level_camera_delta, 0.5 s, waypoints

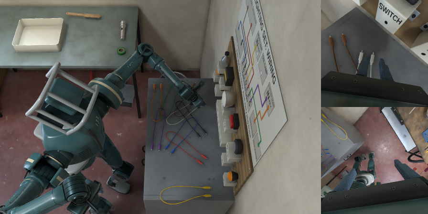R -254 1081 264, 0 100 0, -47 0 -88, 110. L 222 1468 939, 50 83 26, 48 -2 -88, 28. Base. Camera 2421, -1 85 52, 100 1 0

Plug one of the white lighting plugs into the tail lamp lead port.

R500500500500500500500 L505542507500497499500 B500500500
